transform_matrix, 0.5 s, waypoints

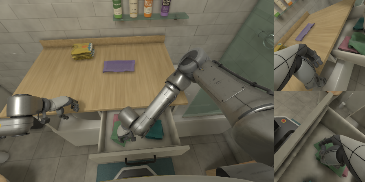R 356 4 784, -2 -50 -87, 3 87 -50, 0, tips 27 86 102, 31 119 131, 5 44 70, -11 41 63. L 465 319 923, -4 3 -100, -82 57 5, 39, tips 14 -23 135, 25 -79 135, 7 -79 135, -12 -79 131. Base. Head -5 52. Camera 130 -3 1514, 61 -5 -79, -8 -100 0
right matrix: -0.999 0.029 -0.018 0.356 0.034 0.865 -0.500 0.004 0.001 -0.500 -0.866 0.784; gripper: 0.000; thumb: 0.027 0.086 0.102; index: 0.031 0.119 0.131; middle: 0.005 0.044 0.070; ring: -0.011 0.041 0.063
left matrix: -0.568 -0.822 -0.043 0.465 -0.823 0.567 0.027 0.319 0.002 0.051 -0.999 0.923; gripper: 0.039; thumb: 0.014 -0.023 0.135; index: 0.025 -0.079 0.135; middle: 0.007 -0.079 0.135; ring: -0.012 -0.079 0.131
base: 0.000 0.000 0.000
head: -0.085 0.908

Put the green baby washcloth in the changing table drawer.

right matrix: -0.999 0.031 -0.016 0.356 0.035 0.868 -0.495 0.004 -0.001 -0.495 -0.869 0.782; thumb: 0.027 0.086 0.103; middle: 0.006 0.043 0.070
left matrix: -0.561 -0.827 -0.040 0.465 -0.828 0.560 0.023 0.319 0.003 0.046 -0.999 0.923; thumb: 0.014 -0.024 0.135; index: 0.025 -0.078 0.135; middle: 0.007 -0.078 0.135
